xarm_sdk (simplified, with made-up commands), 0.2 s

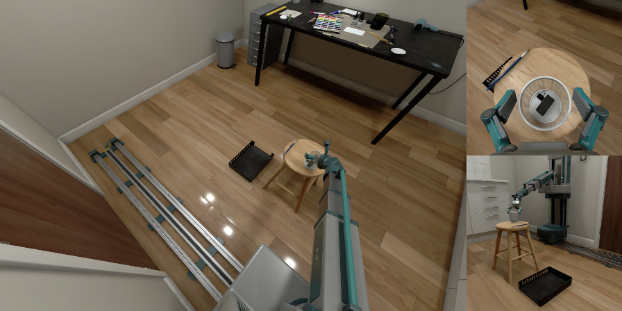R 788 266 538, 60 46 -66, 62 -79 1, 96. Base. Camera 9 217 1418, 43 38 -82, 66 -75 0
arm.set_servo_cartesian([787.9, 265.8, 537.9, 179.4, -49.0, 38.5])
arm.set_gripper_position(850)
base.move(0.0, 0.0, 0.0)

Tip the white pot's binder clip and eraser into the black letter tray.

arm.set_servo_cartesian([787.8, 264.3, 508.9, 180.2, -49.0, 38.0])
